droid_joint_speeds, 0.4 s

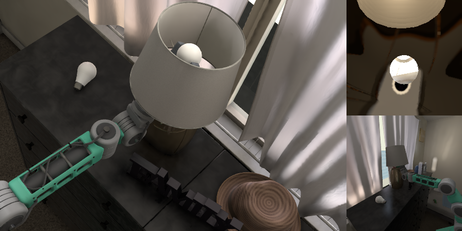R joints 50 20 8 71 6 -65 168, 478 -527 401, 32 -45 84, 91 40 -13, 58. Torso joints 516. Camera -160 -346 1271, 48 -15 -87, -2 -99 16

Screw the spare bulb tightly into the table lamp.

[0.48, 0.16, -0.01, -0.22, -1.69, 0.11, -0.40, 0.34, 0.000]
